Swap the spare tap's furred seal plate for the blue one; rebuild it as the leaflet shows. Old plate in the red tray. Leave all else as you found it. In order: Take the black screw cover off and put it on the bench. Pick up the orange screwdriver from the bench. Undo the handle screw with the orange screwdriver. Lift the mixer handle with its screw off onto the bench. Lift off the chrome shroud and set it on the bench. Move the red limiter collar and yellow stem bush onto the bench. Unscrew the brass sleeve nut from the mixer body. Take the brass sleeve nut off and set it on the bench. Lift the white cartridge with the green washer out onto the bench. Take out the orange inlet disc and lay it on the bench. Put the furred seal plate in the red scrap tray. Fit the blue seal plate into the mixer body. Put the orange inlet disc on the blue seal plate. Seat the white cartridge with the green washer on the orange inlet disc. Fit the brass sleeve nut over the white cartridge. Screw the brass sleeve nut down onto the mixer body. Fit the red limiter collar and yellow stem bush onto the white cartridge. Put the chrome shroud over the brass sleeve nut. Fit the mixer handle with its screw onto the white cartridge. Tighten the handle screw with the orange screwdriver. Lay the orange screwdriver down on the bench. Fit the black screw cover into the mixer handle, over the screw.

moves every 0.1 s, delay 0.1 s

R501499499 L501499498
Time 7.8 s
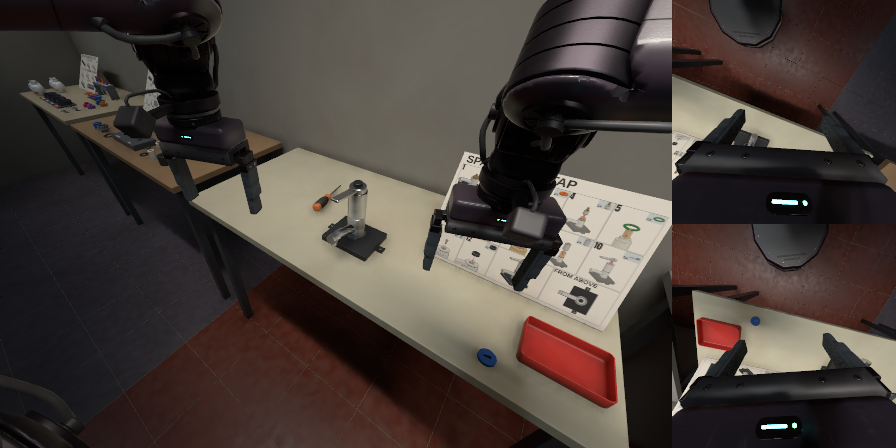C539 R549576314500600500405500531110e591501251 L456561340500600500405500531110e414495276 E518538

R501498499 L500498498
R500494498e499495501 L500494499e502494502
R500488498e500489502 L501488499e502488503
R500483498e500484502 L501483498e501483503
R501479498e499481501 L500478498e502480502
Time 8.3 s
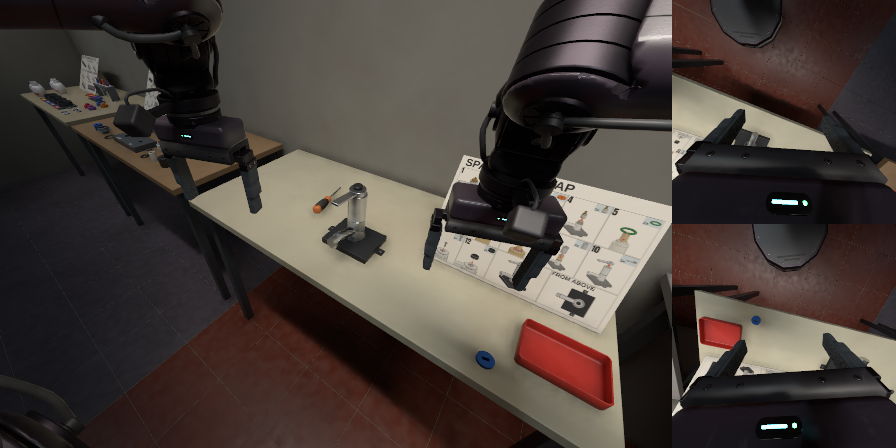C539 R549575314500600500405500531110e591502251 L456561340500600500405500531110e414496276 E518538

R501475499e498478500 L500474498e505477501
R501474499e497478501 L501473498e505476500
R501477498e498479501 L501477499e503478502
R500479498e499480502 L500479499e502480503
R500480499e499481502 L500479499e502480502
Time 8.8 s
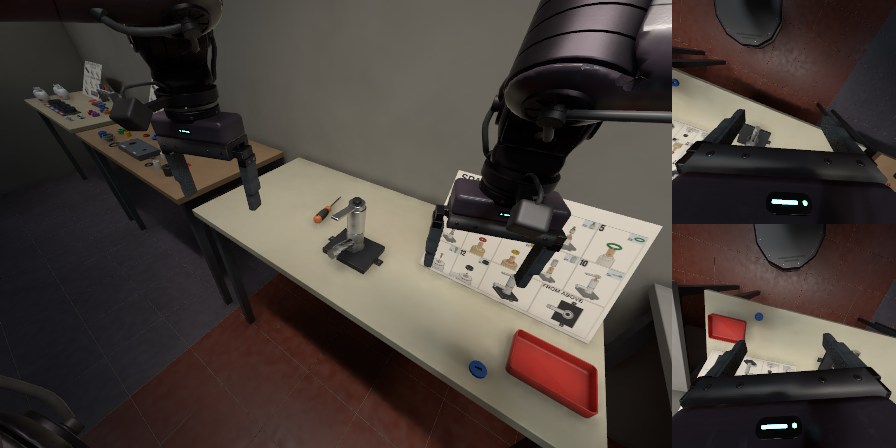C539 R550574314500600500405500531110e590501250 L456560340500600500405500531110e415496276 E518538

R500481499e499481502 L501480499e502480502
R501480498e499481502 L501480498e502480502
R501480498e500481502 L501480498e501480503
R500480498e500480502 L500479498e501480503
R500479499e499480502 L500479499e502479502
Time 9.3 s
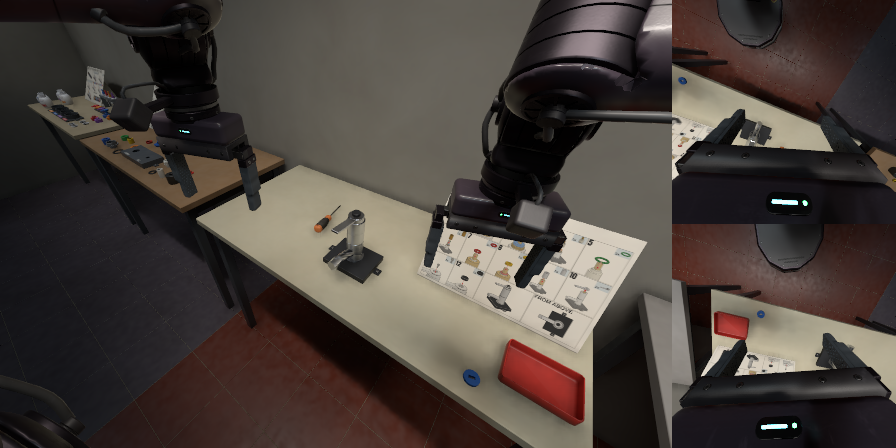C539 R549574314500600500405500531110e591501250 L456560340500600500405500531110e415496276 E518538

R501479499e499480502 L500479499e502479502
R501479498e499480501 L501478498e502479502
R501480498e499480501 L501479498e502480502
R500480498e499481502 L501480498e502480502
R500479498e499481502 L501479498e502480502
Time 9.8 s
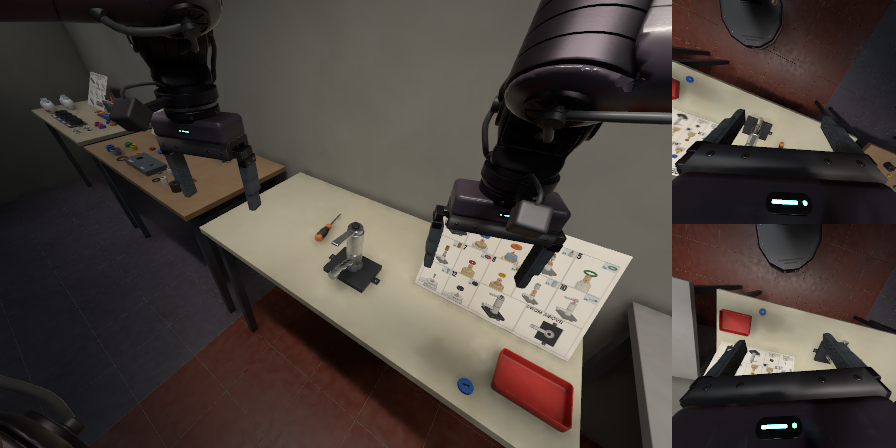C539 R549574314500600500405500531110e591501250 L456560340500600500405500531110e415496276 E518538

R501480499e499481502 L500480499e502480503
R501481499e499481502 L500481499e501481503
R500484498e501482503 L501484498e500482504
R500489498e501486503 L501488498e499485504
Re500493502 Le500492503
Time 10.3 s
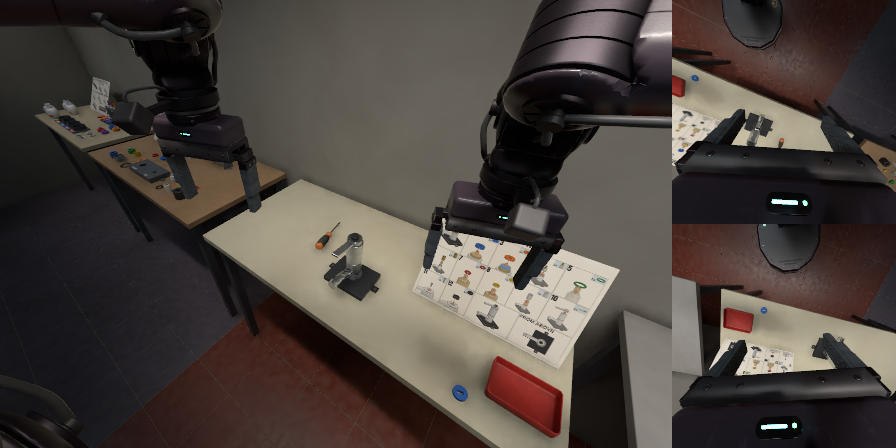C539 R549575314500600500405500531110e591502250 L456561340500600500405500531110e415496276 E518538

R501498499
hold
hold
hold
hold
L499498498
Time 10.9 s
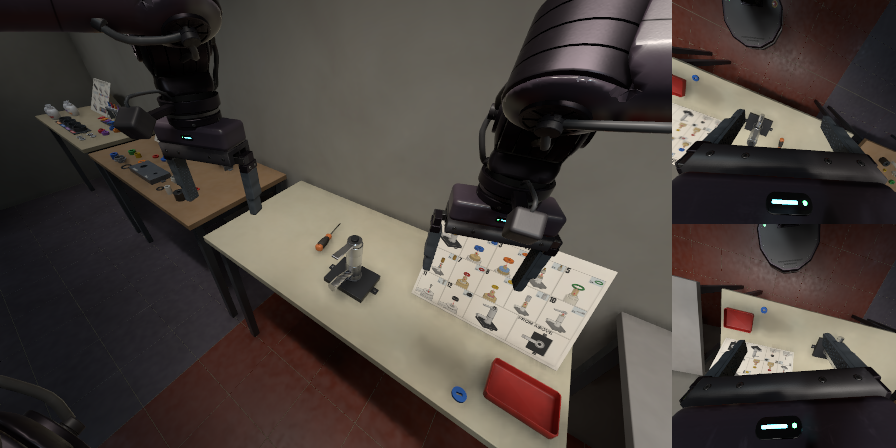C539 R549576314500600500405500531110e591501250 L456562340500600500405500531110e414495276 E518538

L497497499501501499500
L493495501501501497500
L489495502502501495500
L486494503503502494500
L482494504503503494500
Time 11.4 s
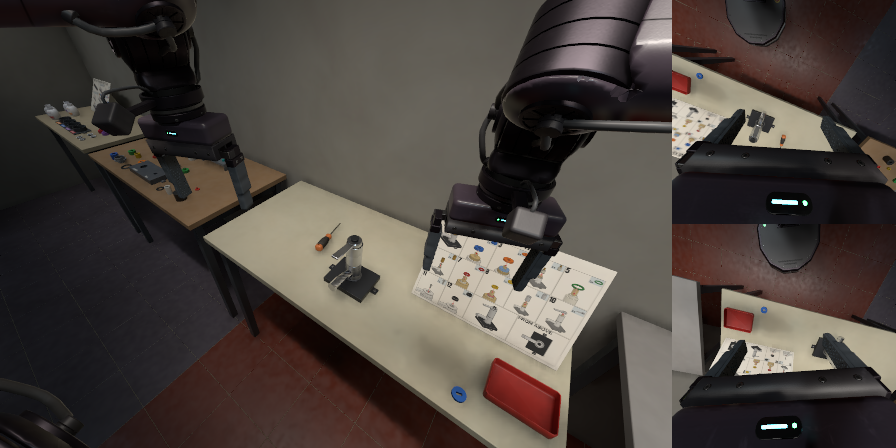C539 R549576314500600500405500531110e591501250 L452560341506600502406505533110e410497274 E518538

L479494504503504492500
L478494504504504491500
L476496504505505490500e479514489
L475498504506507489500
L475500504507508488500
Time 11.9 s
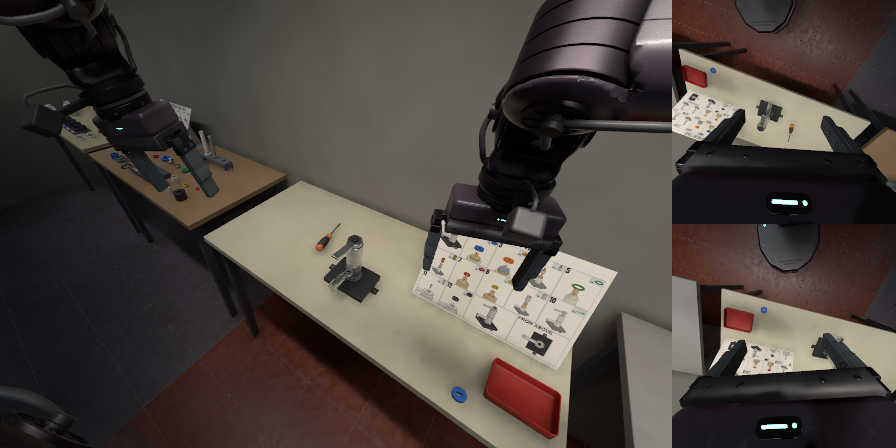C539 R549576314500600500405500531110e591501250 L440558344524597508411518542110e399504269 E518538

L476504505507509487500
L478509505508510487500
L482513506510512486500
L487516507511513486500
L493519508512515486500
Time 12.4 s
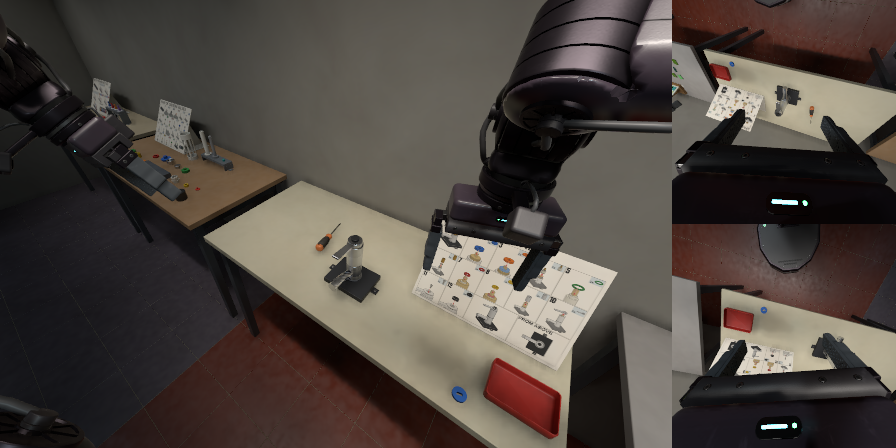C539 R550576314500600500405500531110e591501251 L428563348551585515429531563110e385520264 E518538

L501522509513517486500e485542509
L509524511514518487500e488545514
L519525512516519487500e494544519
L529525513517521488500e499542525
L539523514519522489500e505539531
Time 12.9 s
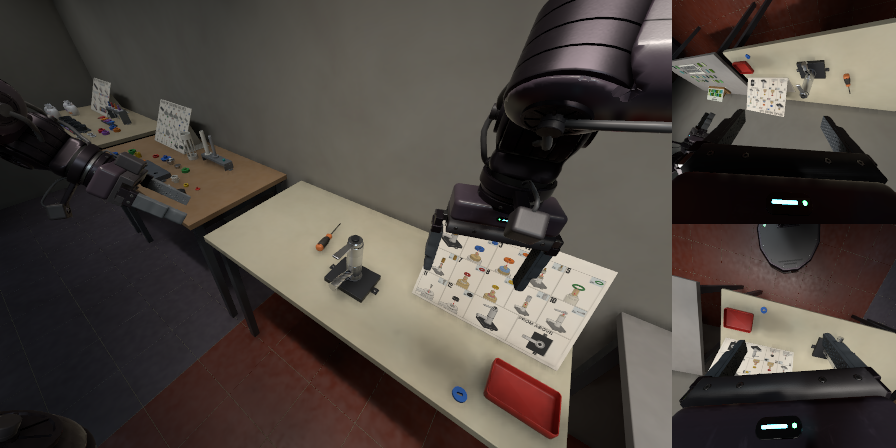C539 R550575314500600500405500531110e592501251 L432576355576564513464525590110e378543269 E518538

L548522513520523489500e510538534
L557522511520524491500e516533539
L563524508520525494500e523526543
L566523505520525496500e528519544
L565526499517524499500e531511542
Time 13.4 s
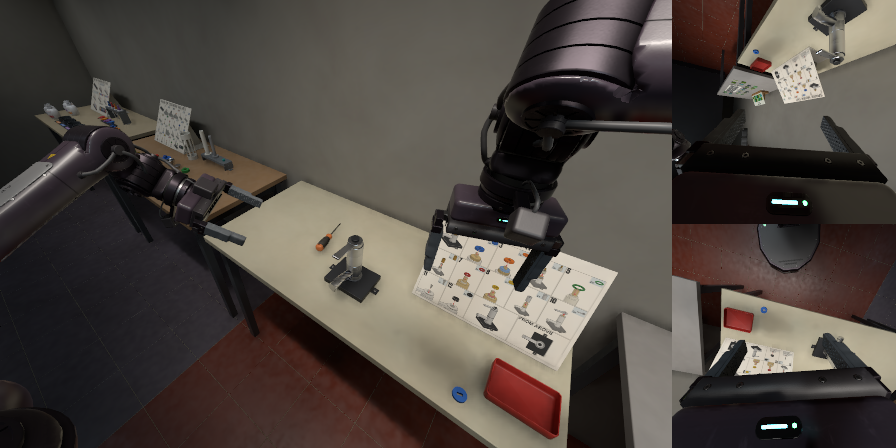C539 R550576314500600500405500531110e592501250 L462589362588548494511491599110e385562288 E518538

L562528495517523501500e532506540
L557528492517523503500e535501537
L551529489516523506500e538495535
L544527489517523507500e538489532
L538526490517523508500e539484528
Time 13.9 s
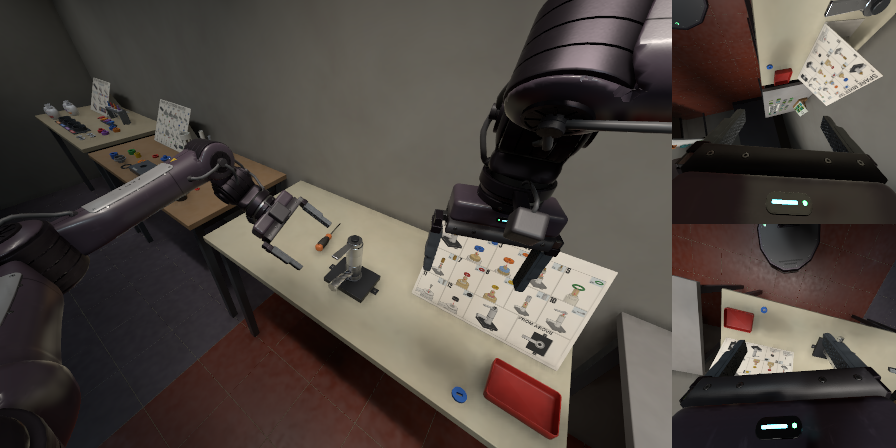C539 R549575314500600500405500531110e591501250 L493605359577557472554465576110e402564309 E518538

L531524491517522509500e538481524
L524521494518521510500e537480519
L517519497518521510500e536478516
L511516501517521510500e537475513
L505512505517520511500e535476510
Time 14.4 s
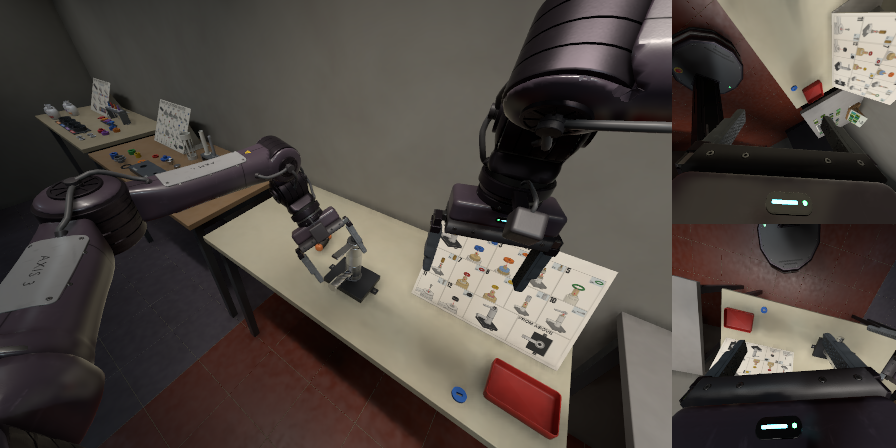C539 R549575314500600500405500531110e591501250 L506618357551579467585459532110e421554320 E518538

L501509508517518512500e533476506
L497506511516517512500e531475503
L494501514514516511500e530478501
R500499498 L492498515513515510500e528480500
L491496515512513510500e525481498
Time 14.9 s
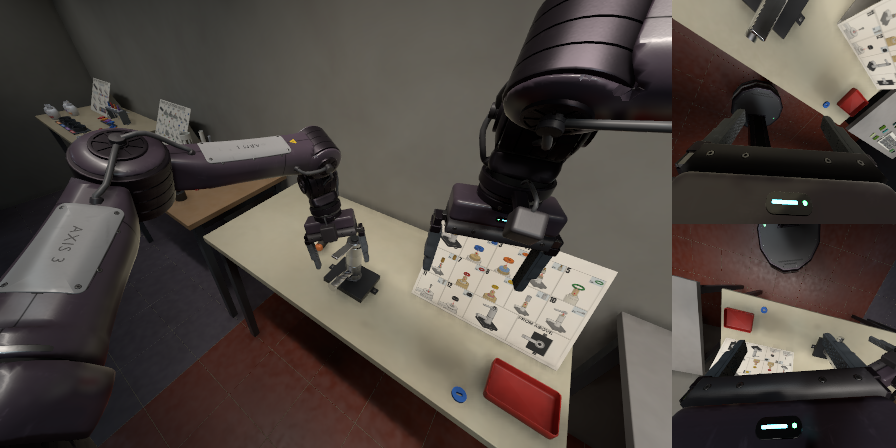C539 R549575314500600500405500531110e591501250 L505622364523595480596475490110e437540323 E518538

L490493515511511510500
L491492514510510509500
L492492513508508507500
L493492510507506506500
L494493508506505505500e513491497
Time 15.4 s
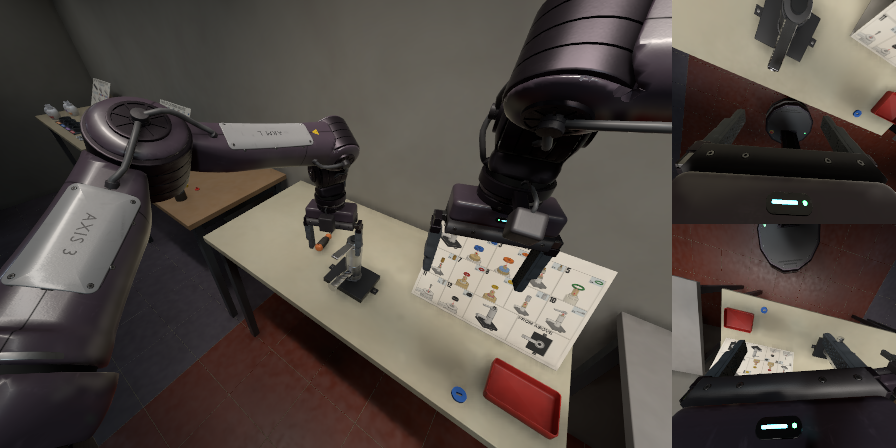C539 R549575314500600500405500531110e591501250 L500618372505600495595494469110e446532321 E518538

L496495505503504504500
L497496502502502502500
hold
hold
L500500498
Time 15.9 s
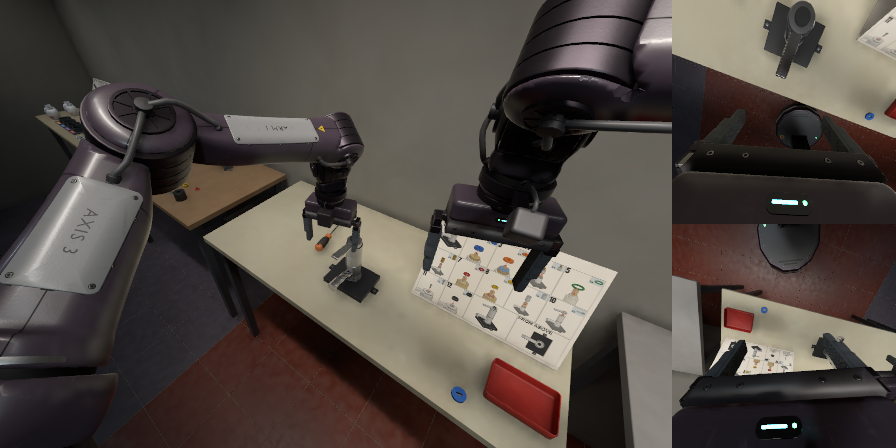C539 R549575314500600500405500531110e591501250 L498616375500600500593500464110e449528320 E518538

hold
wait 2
L500499497
hold
L499498497
hold
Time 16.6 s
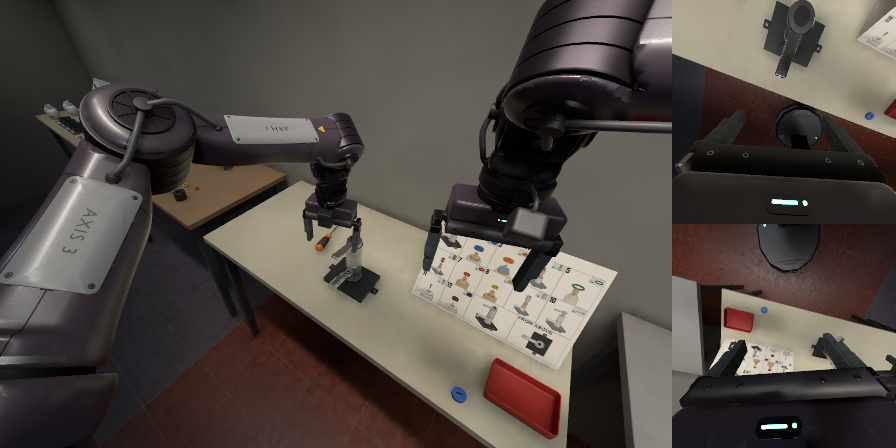C539 R549575314500600500405500531110e591501250 L499616375500600500593500464110e449528320 E518538

L500499498
hold
B501501500
B505504499
B512509497
B518513496
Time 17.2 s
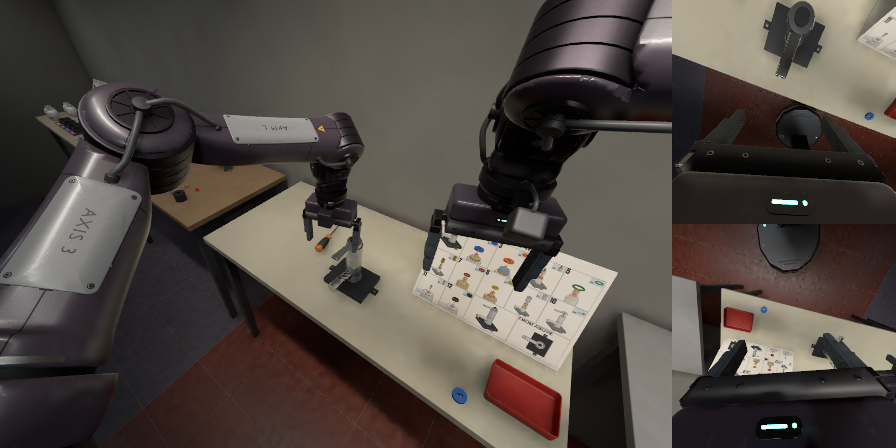C538 R549575314500600500405500531110e591501251 L499616375500600500593500464110e448528320 E518538

B523517495
B528522494
B533525492
B537527491
B540530491
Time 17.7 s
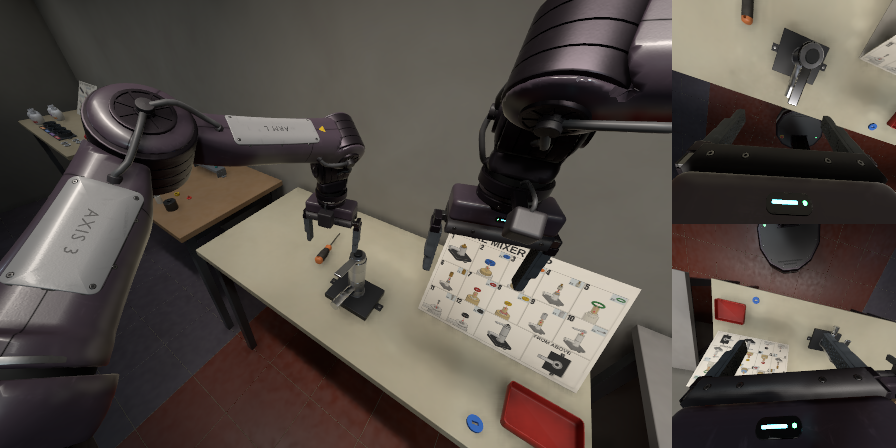C539 R549576314500600500405500531110e591501248 L499616375500600500593500464110e449528318 E518538

B542532490
B544533490
B545534490
B545534490
B544533489
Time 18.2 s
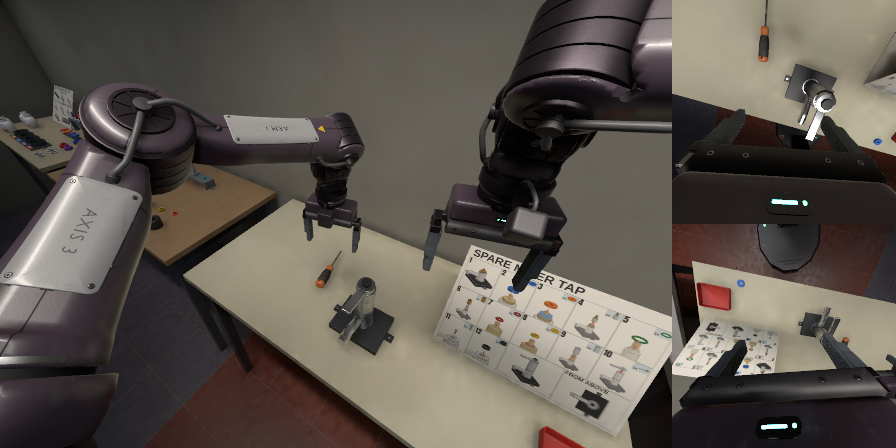C539 R549576314500600500405500531110e592501247 L499616375500600500593500464110e449528317 E518538

B543532490
B541530491
B538528491
B533525492
B529522493
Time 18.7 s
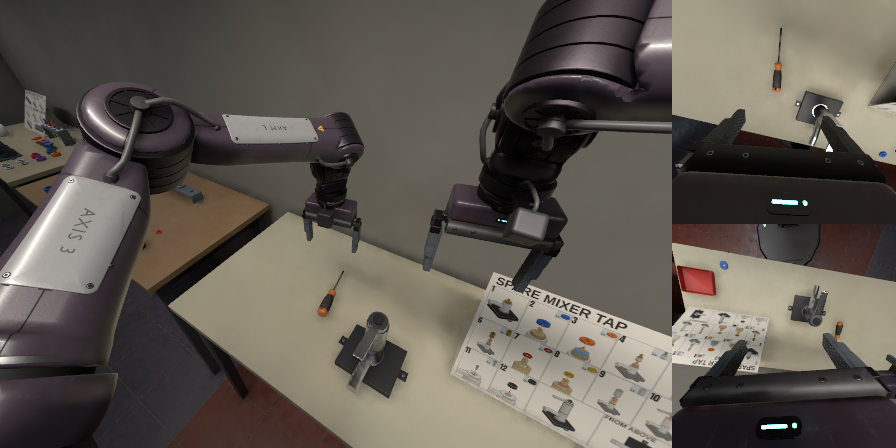C539 R549575313500600500405500531110e592500247 L499616374500600500593500464110e449528317 E518538

B524519495
B519515496
B513510497
B507505498
hold
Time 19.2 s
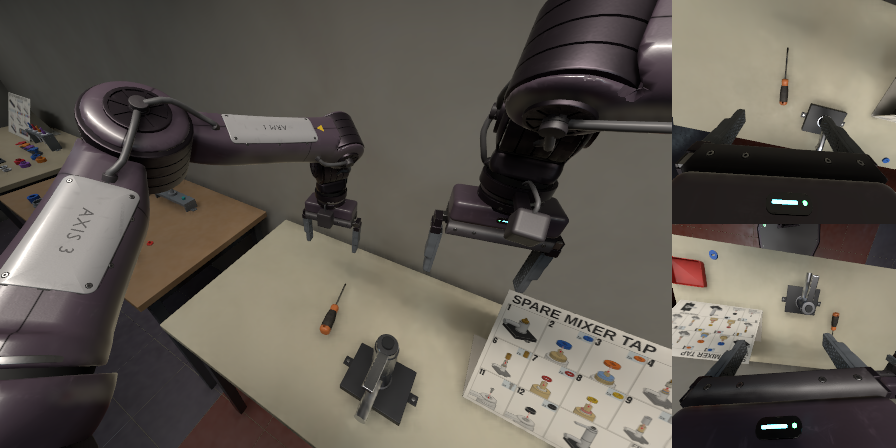C539 R549575313500600499405500531110e592500248 L499616374500600500593500464110e449528318 E518538

hold
hold
hold
hold
E499501
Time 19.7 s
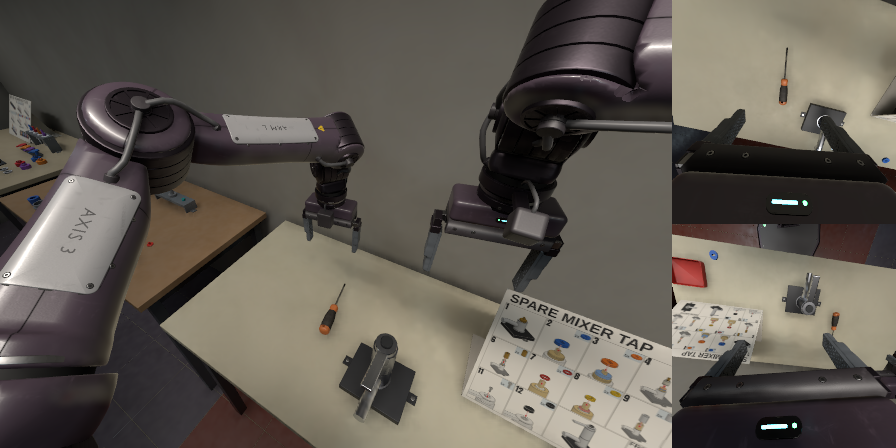C539 R549575314500600500405500531110e591501250 L499616375500600500593500464110e448528320 E518538

E484515
E459537
L500498497 E437558
E432563
E449547
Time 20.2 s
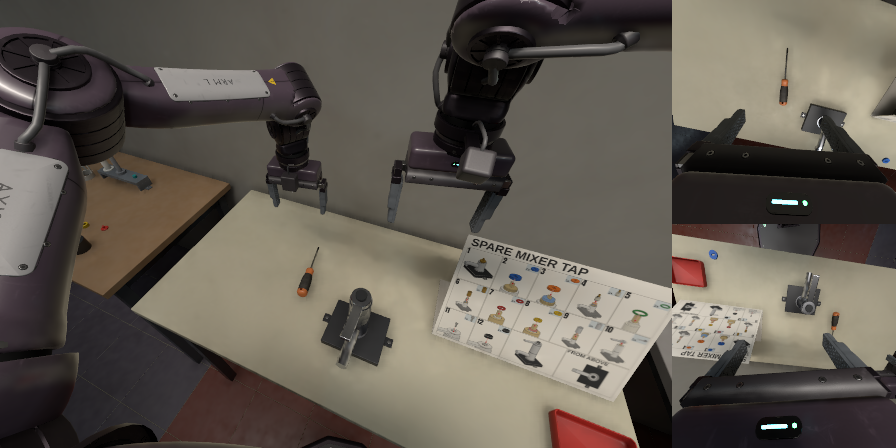C548 R533572323500600500401500514110e586497267 L473613373500600500598500481110e433525311 E508548

hold
hold
hold
hold
hold
hold
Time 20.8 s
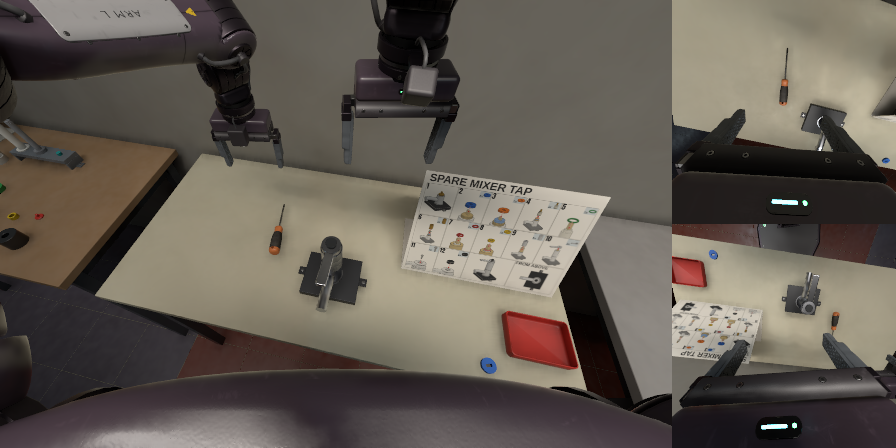C555 R521570328500600500400500500110e580495280 L454611370500600500600500495110e423523302 E500555

R498503499500492500500e493495497 L500506499
R494508501500482500460 L500515500500500500460
R491516502500472500460e488499504 L500528501500500500460
R488524503500463500460e488502507 L500539502500500500460
R488528503500459500460e487503509 L499546502e503533511
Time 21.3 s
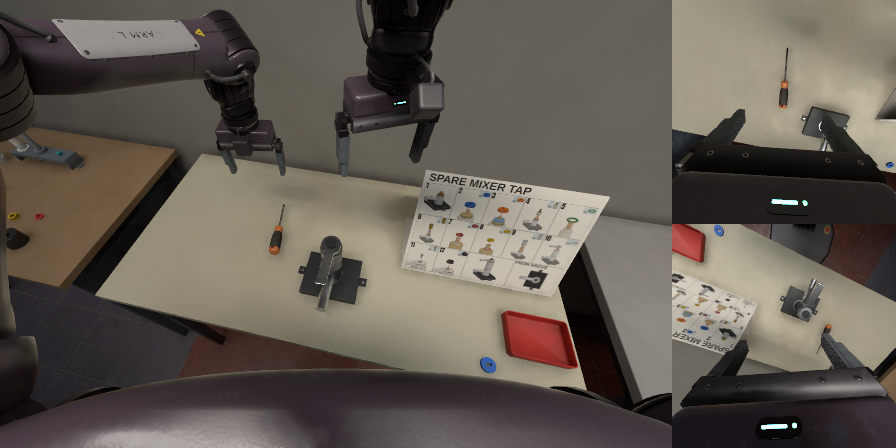C555 R518575329500600500405500468099e577494280 L454620371500600500600500495110e423526304 E500555

R489528502500458500460e487504510 L499546503
R489528502500457501473e487505511 L499547502501500500471e506536509
R489529502501457501500e485505510 L500546501e508537508
R490529501501457500500e483505510 L500546501
R490528502500457500500e481506510 L500546501
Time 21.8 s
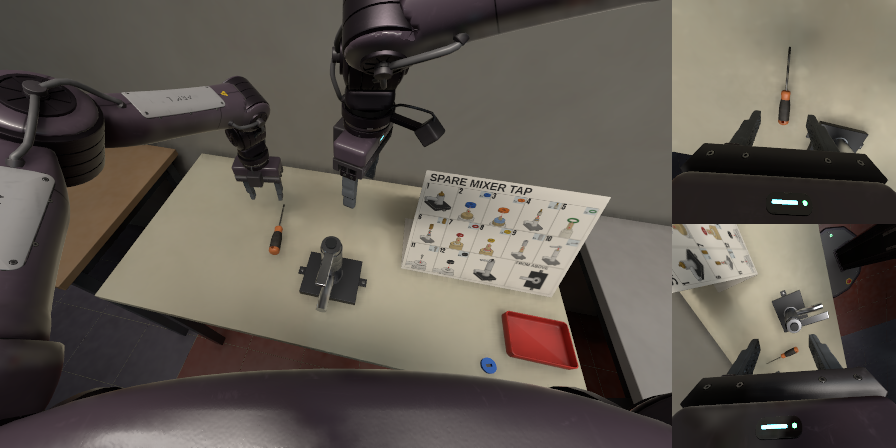C555 R511592331500600500459500409070e570495284 L453646372500600500600500495065e425544308 E500555

R490529503500457501500e480506510 L500545501
R490529503500458501500e483511514 L501542502e521538502
R490528502501458500500e485515517 L501532501e519533500
R490529502501457500500e487519518 L500522498
R491529502500457501500e490522519 L500509498
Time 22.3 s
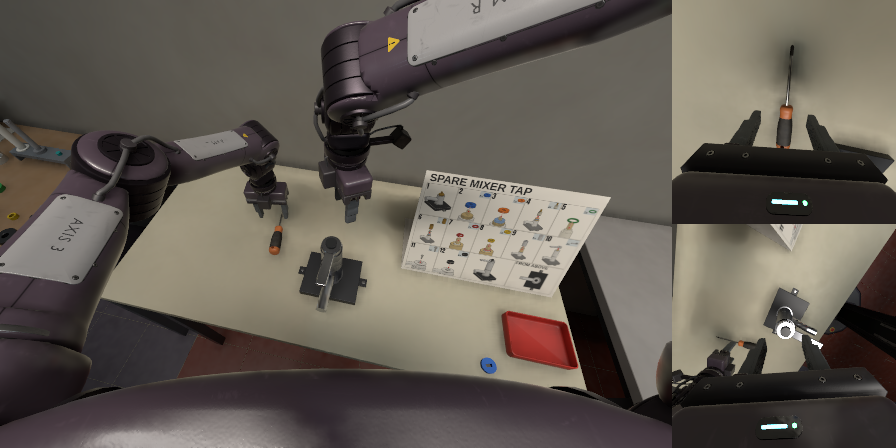C555 R505608333500600500539500408050e561500290 L453669374500600500600500495065e433562309 E500555

R491529501500457501500e491524519
R491528501501458500500e490524518
R492527501501460500500e489523515 L501499498
R495521501500468500500e492518511
R498515500500478500500e496516509
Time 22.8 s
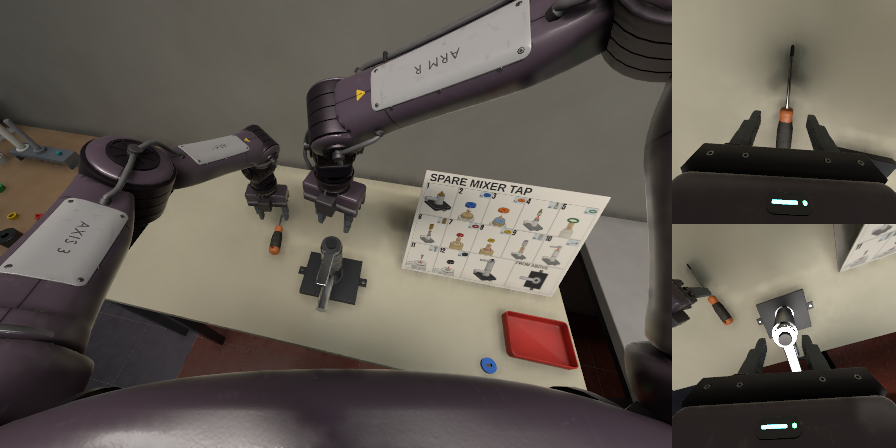C555 R500624334500600499593500463050e556511299 L453670374500600500600500495065e434564309 E500555

R499507500501489501500e500510506
Re500505503
R502499498500500500500
hold
R501499499
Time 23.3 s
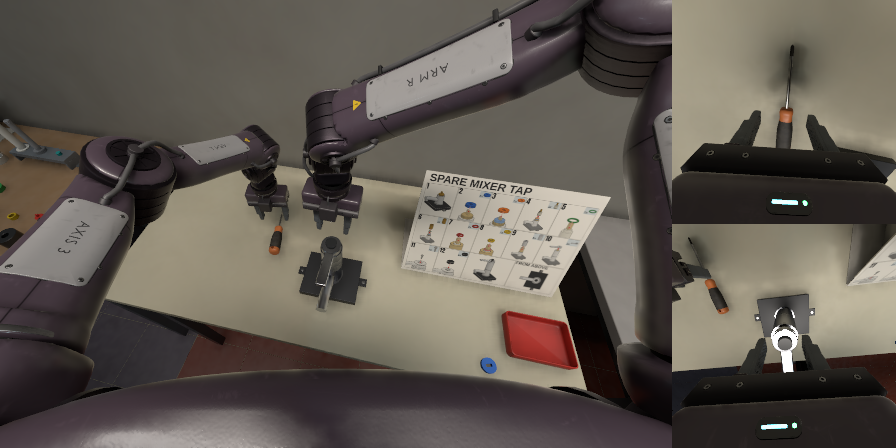C555 R500627335500600500597500477050e555515302 L453670374500600500600500495065e434564310 E500555

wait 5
R501499497 L500498497
hold
hold
R501499499
hold
R501500498 L500499497
R500504495 L501500489
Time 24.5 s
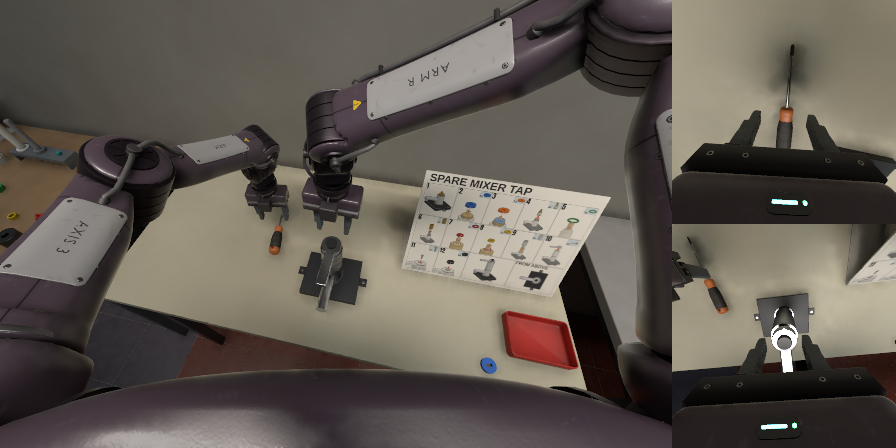C555 R500627334500600500597500476050e555515301 L453670374500600500600500495065e434564309 E500555

R499509490500499500500 L502502480500499500500
R498513488500498500500 L502506476
R498516488 L502511476
R500515492 L502519484
R501511497501500500460 L501526494
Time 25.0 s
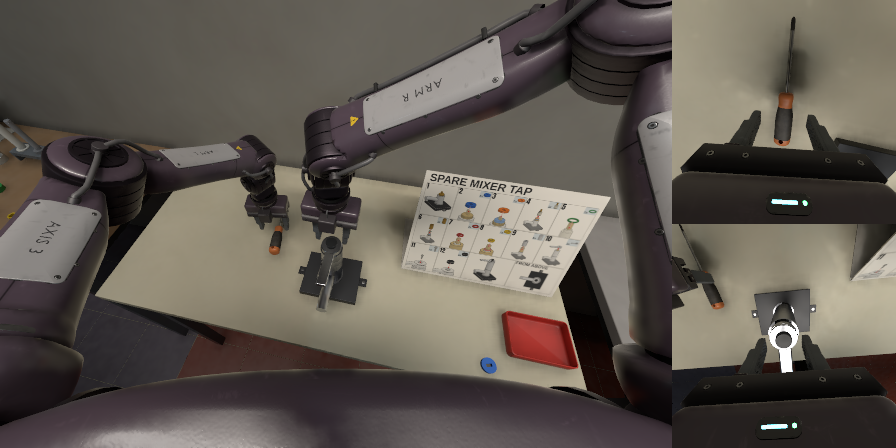C555 R499633330500600499598500478050e555518303 L454673365500600500600500496065e425563308 E500555

R501506500501500500460 L501524499
R501502500500500501460 L501517499
L501508498
R501499498500499500460
hold
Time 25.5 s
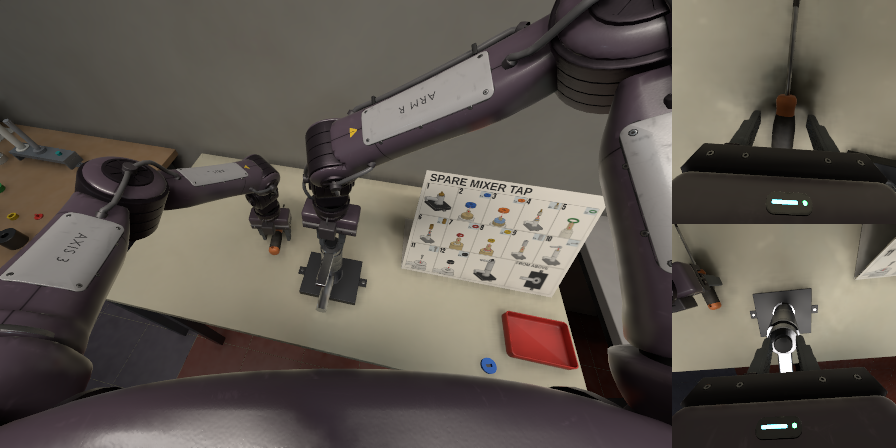C555 R499636330499600500598500478027e554520304 L454684363500600500600500496065e429570307 E500555

R501499498500500500500 L501498498500500500460
L501498498500500500460
L501498498500500500460
hold
L500499498500500500460
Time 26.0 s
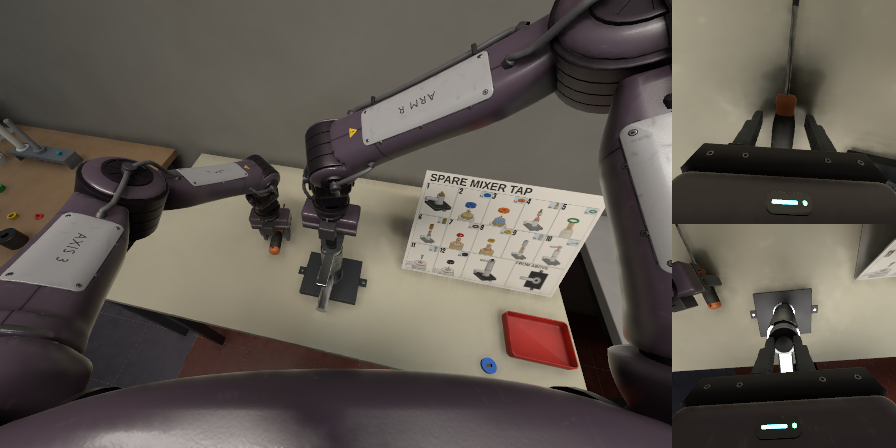C555 R499636330500600500598500479026e554520304 L454684363500600500600500496053e429570307 E500555

L500499498500500500460
L500499498500500500467
hold
hold
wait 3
R501495498 L500489498
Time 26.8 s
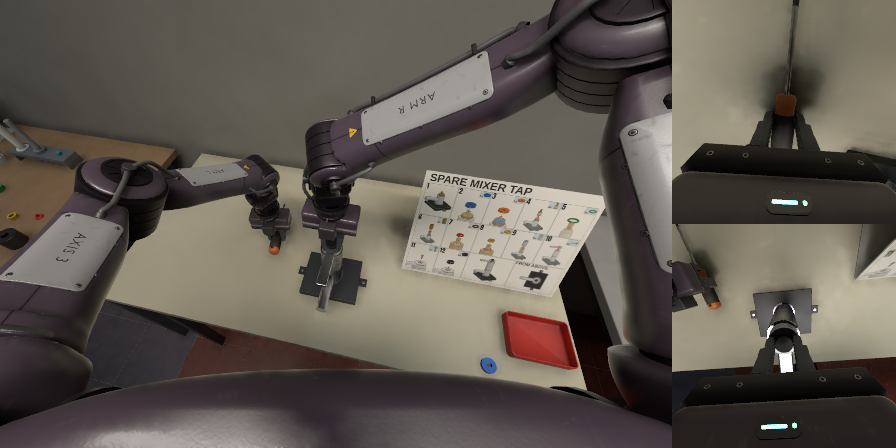C555 R499636330500600500598500479026e554520304 L454684363500600500600500495031e429570307 E500555

R501491498 L501478498
R501485499 L503466497
R504482502 L505458494500497501500
R516491513 L509454492500485500500
R527505524e519517508 L512454489500472500500
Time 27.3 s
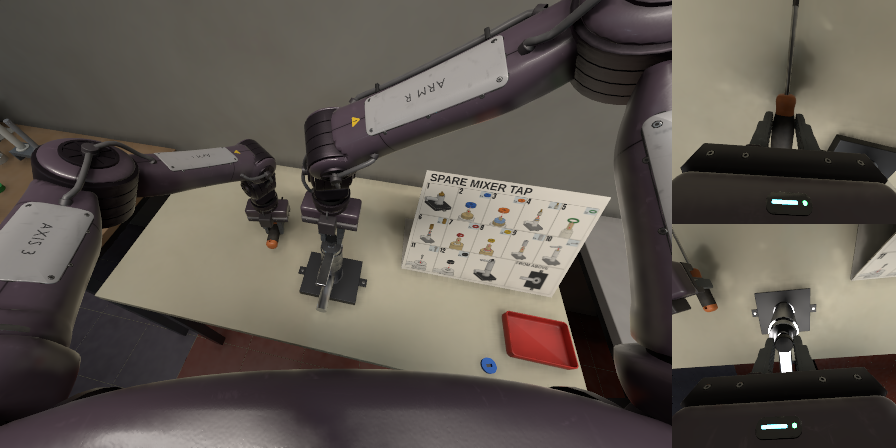C555 R499631330500600500598500479026e556517302 L455671363500600500600500497031e423561307 E500555

R530521528e524535515 L514457487499463500500
R530533527e517541515 L517459487499457500500
R526540524e513543512 L518460486499455500500e499482500
R522543520e510546510 L518461483499456499500e501472500
R519545515e506547508 L519463482495459493500e497474497
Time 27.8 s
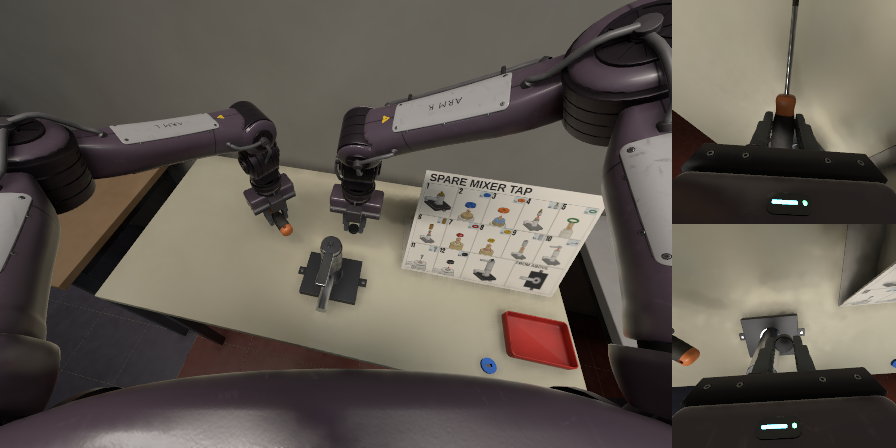C555 R514643344500600499598500479026e566533308 L462647356500600500578500563031e415551305 E500555

R516547513e500544505 L520467482491462485500e484490492
R511550510e495546503 L522470484490465477500e468505484
R507551508e491545500 L522472486491468471500e458519476
R504547504 L522472488494469468500e453530465
R502541501 L522470489498470466500e451529457
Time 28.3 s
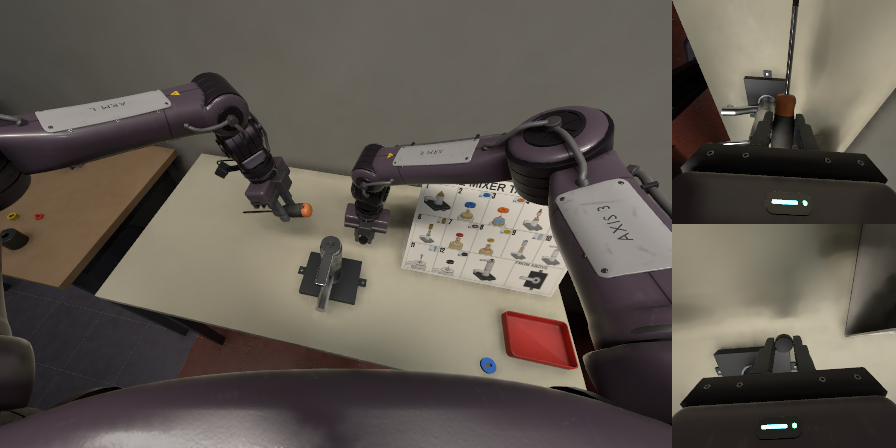C555 R522671352500600499598500479026e566557310 L474630348533594495518499598031e401548297 E500555

R501528499 L525464487501479462500
R500514499 L528458484504488458500
R501506499 L530457482506495456500
L529456481508499456500
L528457480507500462500
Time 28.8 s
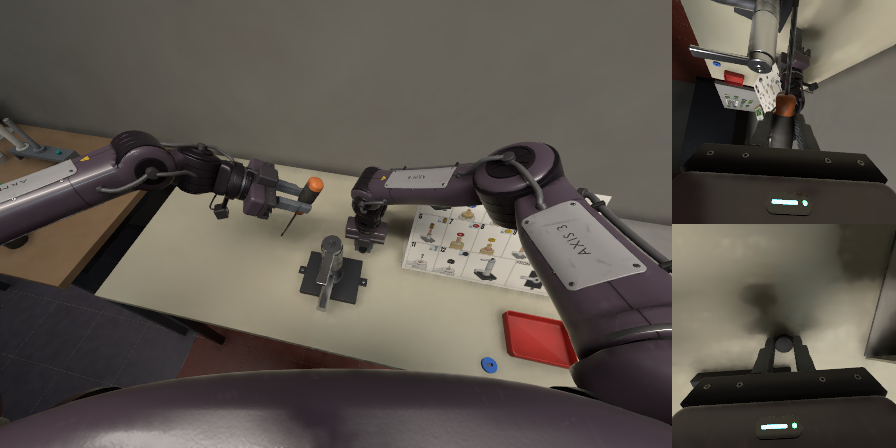C555 R523684353500600500598500479026e563567310 L488609341586548514483501599031e380562272 E500555

L527462479506499470500
L523477481504499482500
L516492485
L509499492
hold
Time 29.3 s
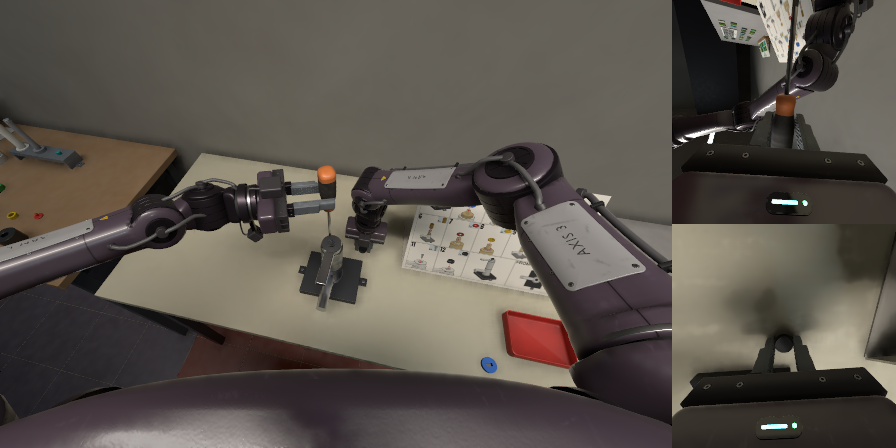C555 R522684353500600500598500479026e562567310 L500594331598505517483500598031e378570266 E500555

hold
L501499499
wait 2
L502500499
L502500500
hold
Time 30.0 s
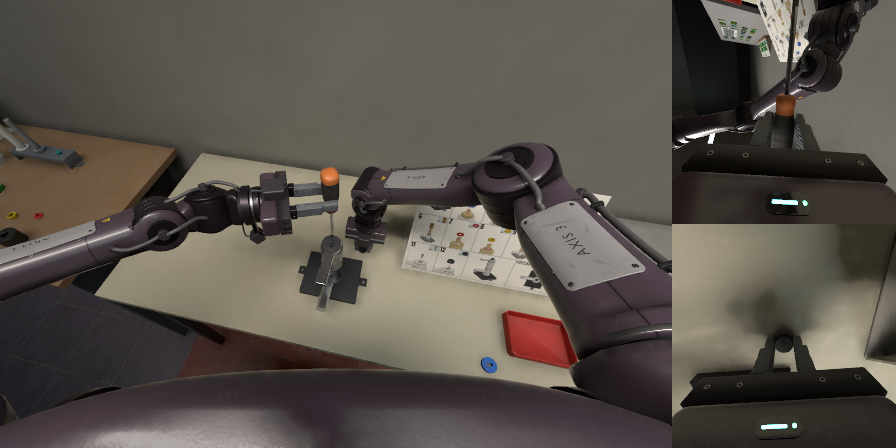C555 R522684353500600500598500479026e562567310 L501594330598505517483500599031e378570266 E500555

hold
hold
R501500499501500500513
hold
hold
hold
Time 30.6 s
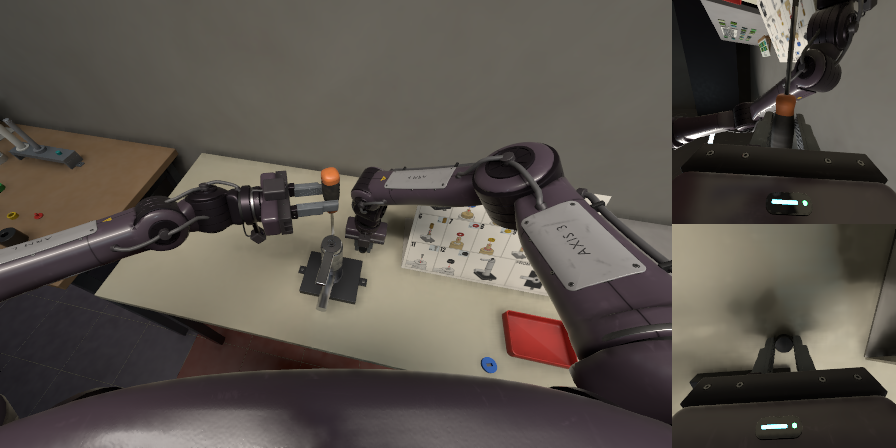C555 R522684353500600500598500479026e562566310 L501594331598505517483500599031e378570266 E500555

hold
hold
L501495498
L501487498e500494502
R501494498 L502485499499500504500e500490504
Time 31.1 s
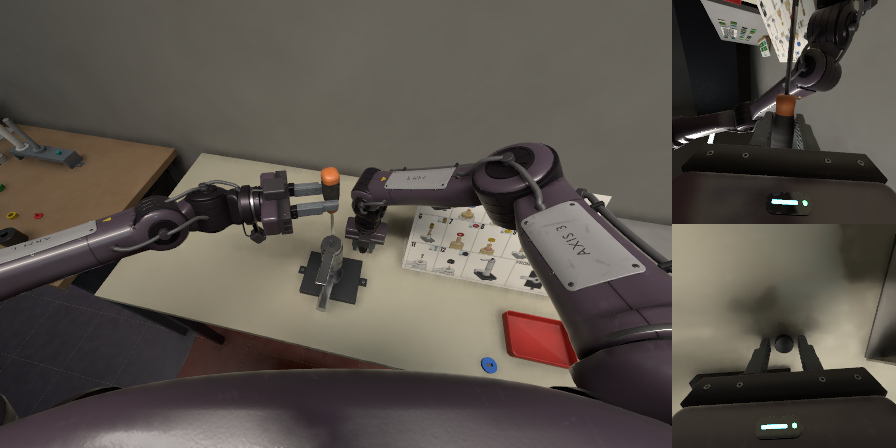C555 R522684353500600500598500479039e562567309 L501594331598505517483500599031e378570266 E500555

R501487498 L504488499498501511500
R505479497 L505498497497501520500
R511472494 L506511497495501532500
R517465490499500500523 L505519496493501539500
R522461486 L502521497493500541500e530470551
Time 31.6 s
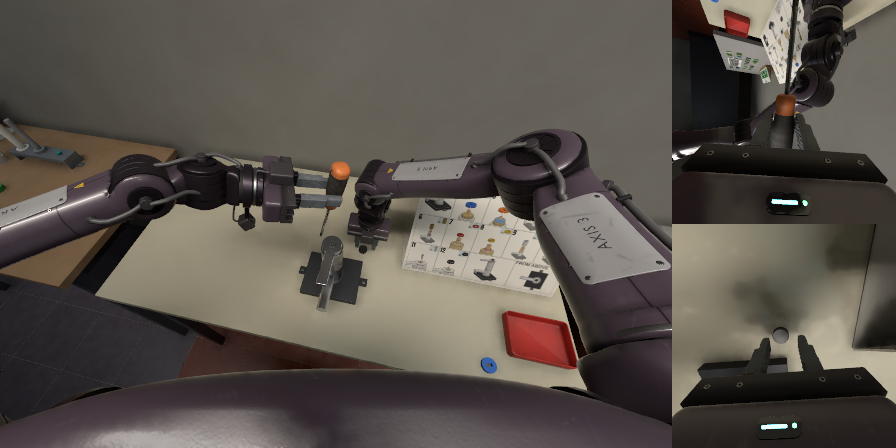C555 R525676352500600501598500479039e568561310 L503593330592535515484501599031e380563271 E500555

R525460484 L500521497494500542500
R526460483 L498520497494500542500
R527460483e531472487 L497518495493501541500e570452551
R527460483e530473485 L496517495493501541500e580439539
R527461483e529476482 L495513496495500536500e578441523
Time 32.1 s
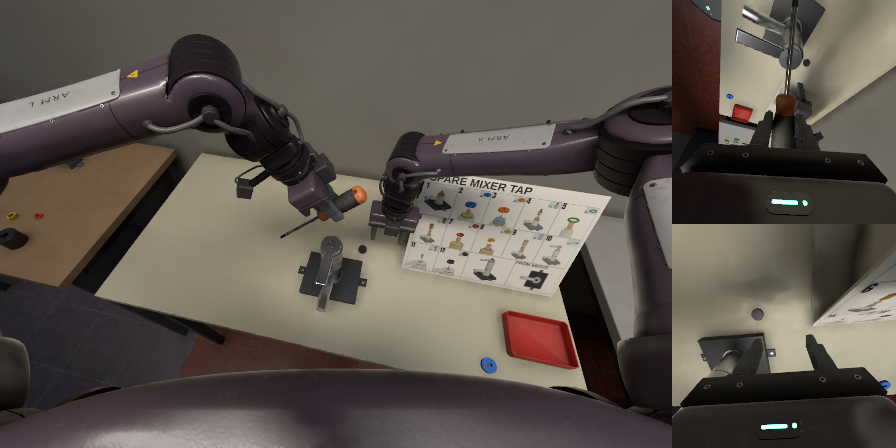C555 R537654344500600500598500479062e587544304 L502604329541591506485501599031e404543299 E500555

R526462482e528478480 L495509497496500526500e564458509
R526461482 L495505498498500516500e541478503
R525461483 L496502498e518492501
R524462483
R525464483
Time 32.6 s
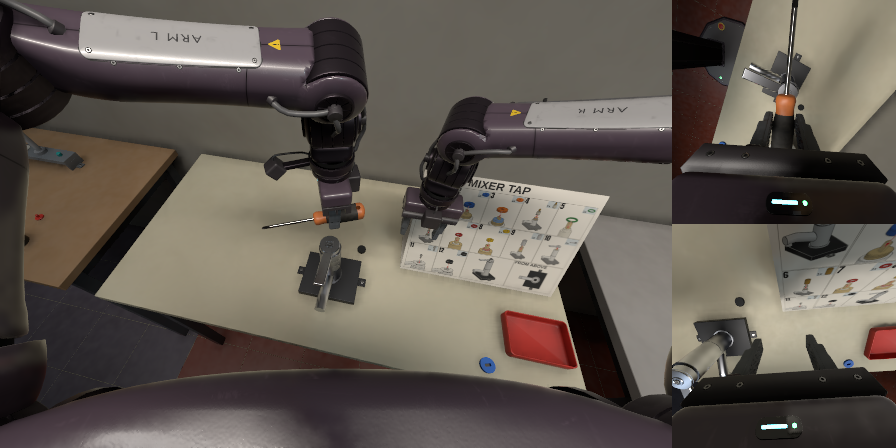C555 R551633335499600500598501479062e603532292 L499609328500600500485500599031e430524305 E500555

R523471484
R519482488
R512491492
hold
hold
